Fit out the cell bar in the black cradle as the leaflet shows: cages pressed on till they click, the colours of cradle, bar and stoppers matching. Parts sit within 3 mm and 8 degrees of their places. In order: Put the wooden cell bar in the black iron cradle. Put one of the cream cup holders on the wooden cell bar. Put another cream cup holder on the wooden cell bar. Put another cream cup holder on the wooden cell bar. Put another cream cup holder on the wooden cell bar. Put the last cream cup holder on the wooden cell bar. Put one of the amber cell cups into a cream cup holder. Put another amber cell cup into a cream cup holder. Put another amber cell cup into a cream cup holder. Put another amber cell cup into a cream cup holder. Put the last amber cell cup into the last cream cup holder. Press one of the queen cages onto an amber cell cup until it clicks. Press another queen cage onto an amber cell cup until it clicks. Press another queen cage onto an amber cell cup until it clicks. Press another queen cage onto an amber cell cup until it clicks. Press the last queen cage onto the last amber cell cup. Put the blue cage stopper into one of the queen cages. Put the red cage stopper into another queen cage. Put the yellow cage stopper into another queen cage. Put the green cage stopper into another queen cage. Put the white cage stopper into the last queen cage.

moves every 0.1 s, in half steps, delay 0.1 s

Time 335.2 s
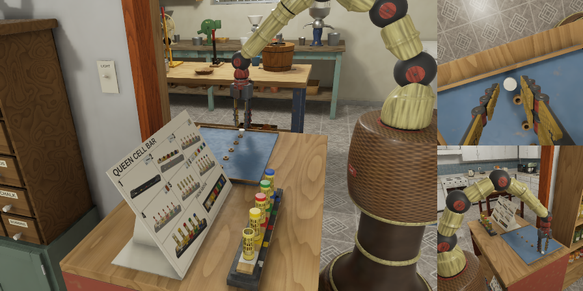C525 R524636599500600500585500447040e596498565

R502510498500502500500
R502524498
R501528496
R500518498500500500481
R502506498
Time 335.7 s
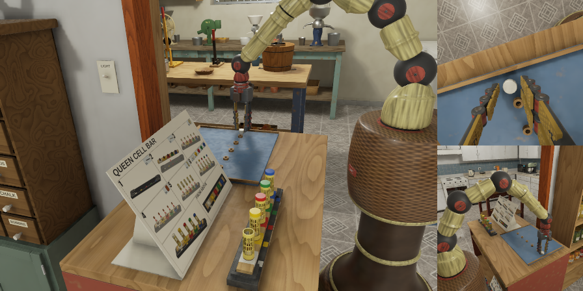C525 R523641599501600500584499446040e594501566

hold
hold
hold
hold
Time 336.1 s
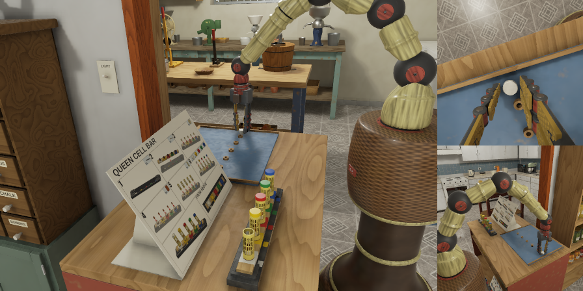C525 R523642599501600500584499446030e594502566

hold
hold
R502498498500500502491
hold
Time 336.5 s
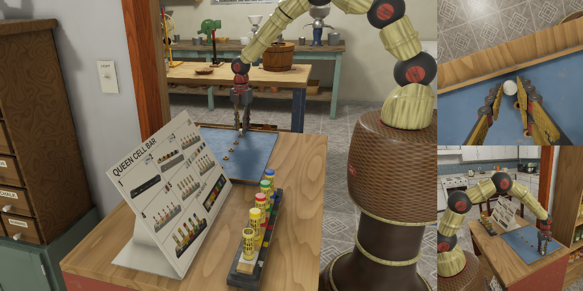C525 R523642599500600500584500446026e594501566

R504494497
R503482495
R502468490
R499458468
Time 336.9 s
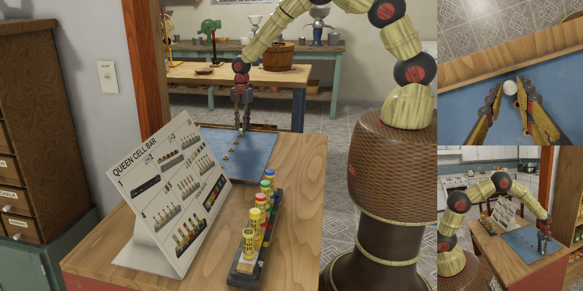C525 R523639598500600500584500446026e595500565

R500460443
R497468415500502498500
R497474397500504498500
R497478387500510498500
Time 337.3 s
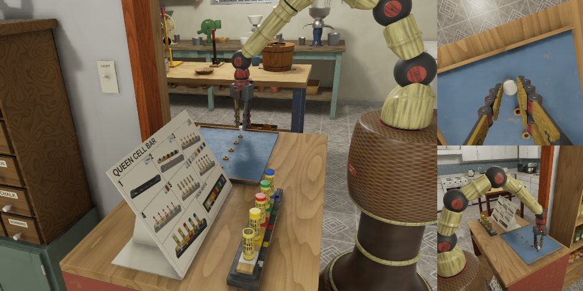C525 R523633584500600500583500445026e597494556

R499480385500516500500
R499480385498522500500
R497480385498526500500
R497480385498528500500
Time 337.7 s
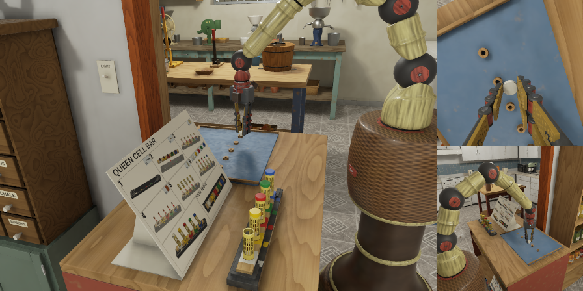C525 R522630561500600501575500434026e598490545

R495480385498526500500
R497480385498526500500
R497480385498526500500
R497480385498528500500
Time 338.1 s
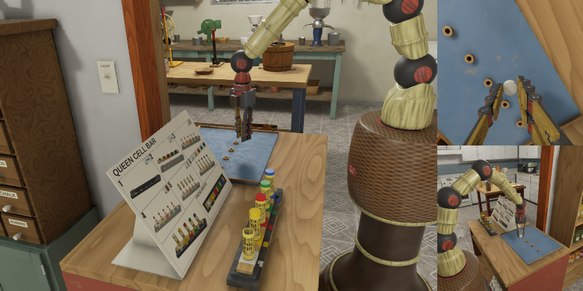C525 R521627538500600501561501421026e600487533

R495478387498526500500
R495478387498526500500
R497480387498526500500
R497480387498528500500
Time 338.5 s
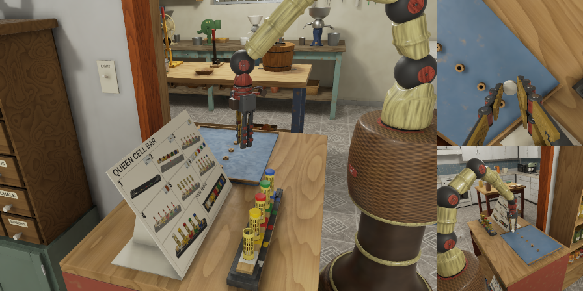C525 R520623515500600501546501411026e601486523

R497482387498526500500
R497480389498526500500
R495480389498526500500
R497480389498528500500
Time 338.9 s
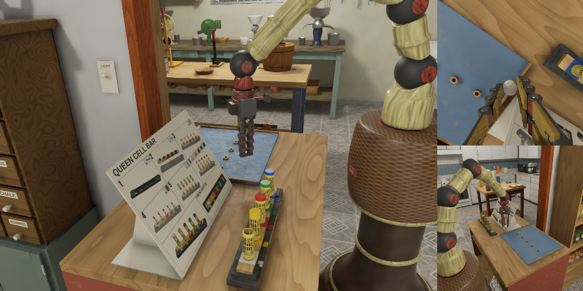C525 R519620492500600501528501404026e601487513

R497480387498526500500
R497480387498526500500
R495480387498526500500
R497480389498526500500
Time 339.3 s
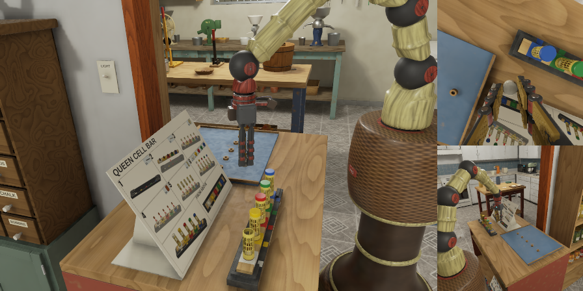C525 R518616466500600501508501400026e600489502

R497480389498526500500
R497478389498526500500
R497480389498528500500
R497480389498528500500
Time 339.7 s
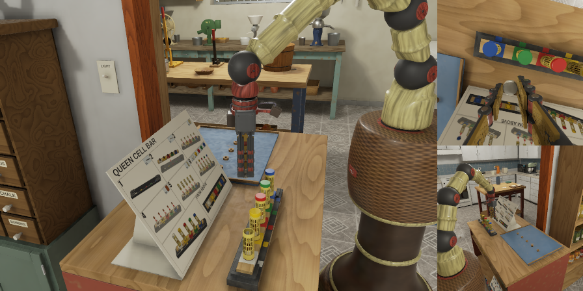C525 R518613446501600501491501400026e599494491

R497480389498526500500
R497480389498524500500
R497480389498520500500
R497480389498516502500
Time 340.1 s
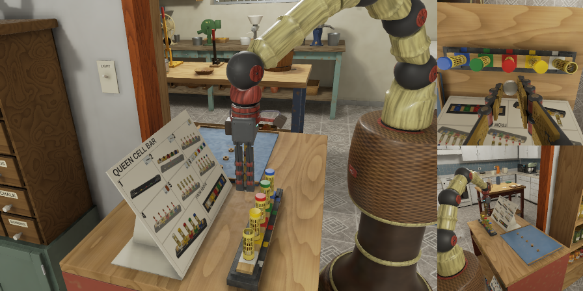C525 R517610423501600501475501403026e596502479

R497480389498510502500
R498486393
R497492401498502500500
R499504425
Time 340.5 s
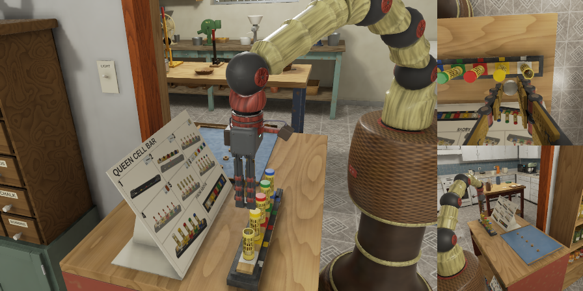C525 R516607401501600501470501405026e594514467

R501514453
R503520479
R503516495
R503506504
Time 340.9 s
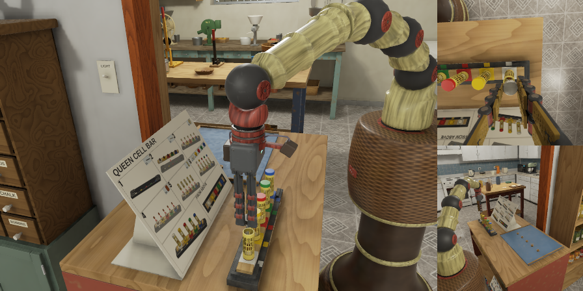C525 R516611394501600501470501405026e593520463

hold
R503498504
hold
hold
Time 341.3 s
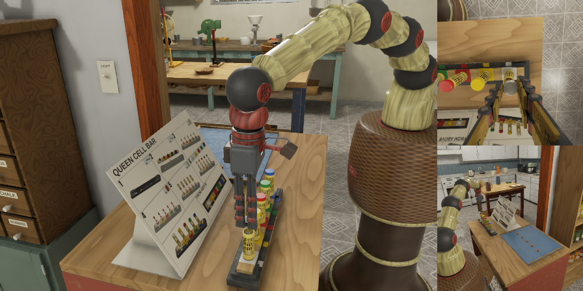C525 R516612394500600501470501405026e593520463

hold
hold
R503494508
R503494510
hold
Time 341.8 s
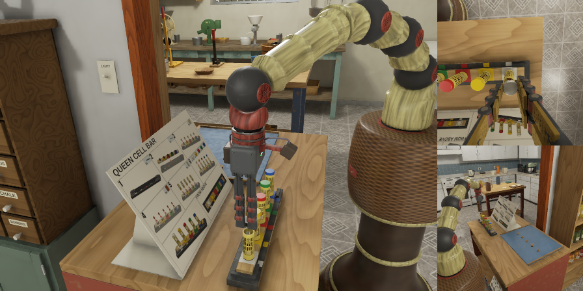C525 R515612394500600501470501405026e593520464

hold
hold
R502504502
R503512504
R503518504
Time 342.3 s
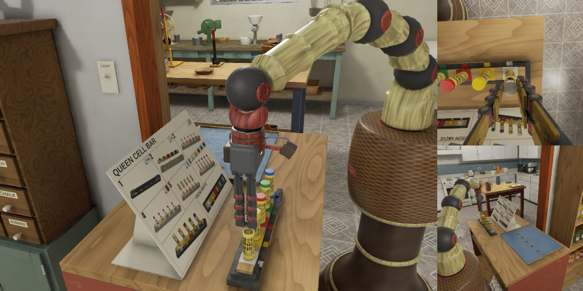C525 R515613394500600501470501405026e592520463

R503518504
R505514503
R505510503
R503508504
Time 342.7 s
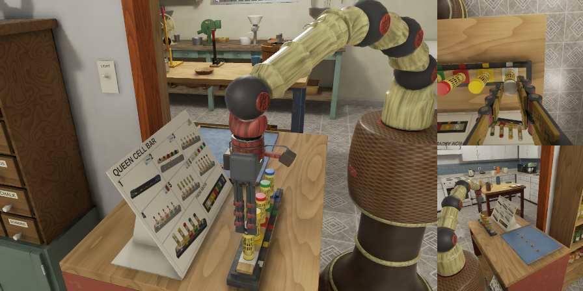C525 R516617395501600501470501405026e592521463

R503510504
R503508504
hold
hold
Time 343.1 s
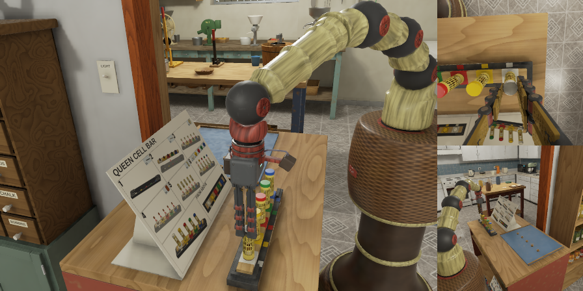C525 R515619395500600500470500405026e592522463

R503500504500500500510
R503500504500498500509
hold
hold
hold
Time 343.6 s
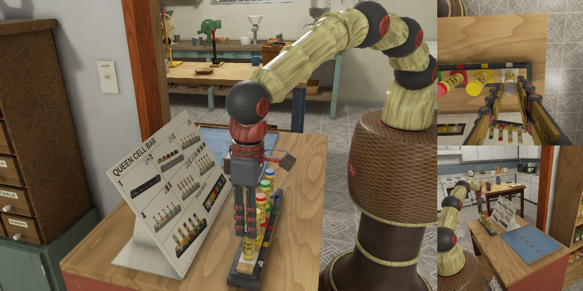C525 R515619395500600500471500404029e592523463

R504494501
hold
R505490503
R503472504
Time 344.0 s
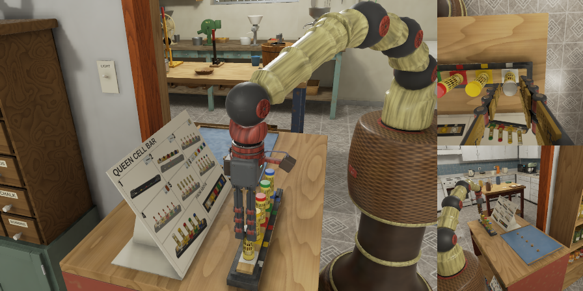C525 R516619395500600500471501404035e592522463

R503446504
R505426505
R509420509500500500540
R517422516500500500540
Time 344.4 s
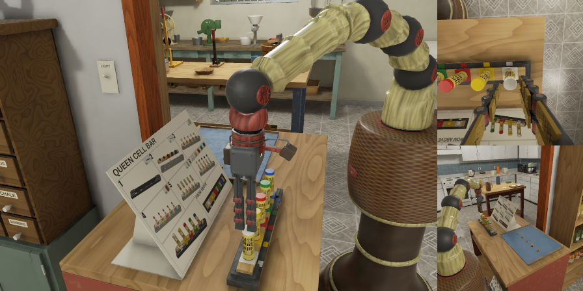C525 R516609395500600500471500404035e594517465

R523430521500500500540
R533440529500500500540
R540450536500500500540
R547458541500500500540
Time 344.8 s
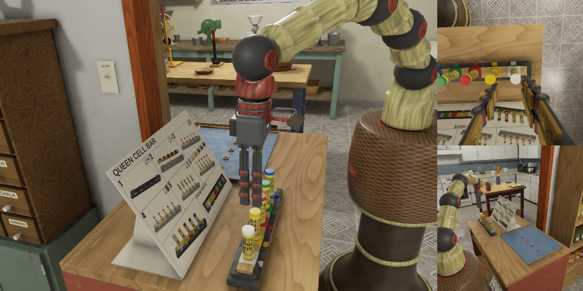C525 R522595400500600500471500404053e600505470

R554464546500500498540
R561472554500500498540
R565478557500500500540
R558482550500500500540
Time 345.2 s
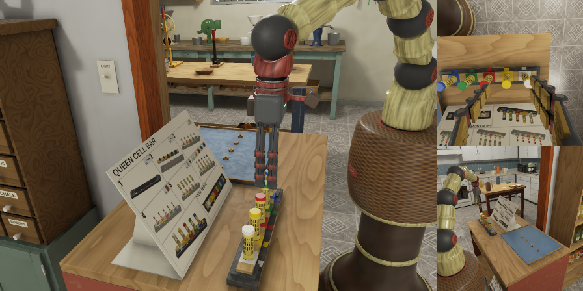C525 R531591408500600499471499404084e609491478

R544486536502500498540
R521492519502500498535
Re493498495
R501498504
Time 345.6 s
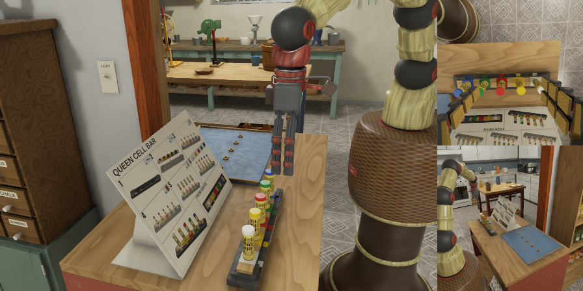C525 R538589415500600499471499404119e613486482

R503496504
hold
hold
hold
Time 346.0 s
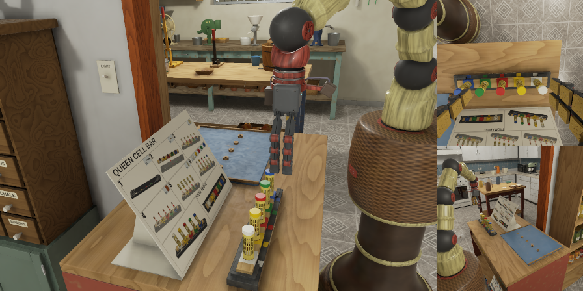C525 R538589415500600500471500404132e613485482

hold
hold
hold
hold
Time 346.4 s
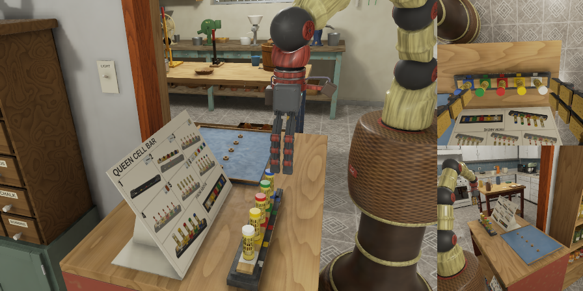C525 R538589415500600500471500404132e613486482

hold
hold
hold
hold
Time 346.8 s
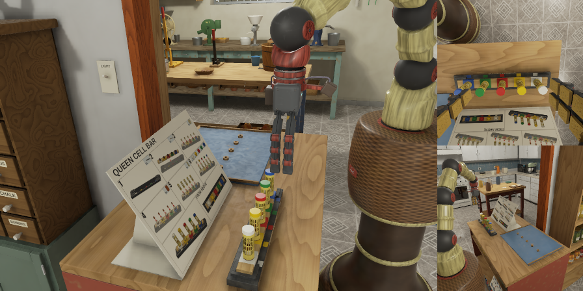C525 R538589415500600500471500404132e613486482

hold
hold
hold
hold
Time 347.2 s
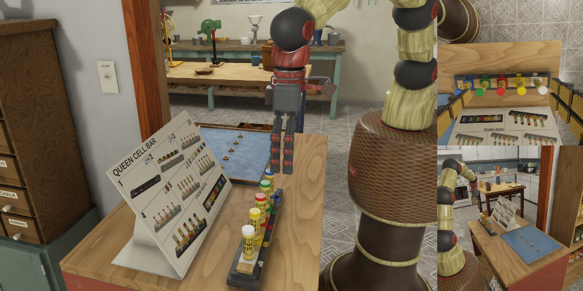C525 R538589415500600500471500404132e613486482

done
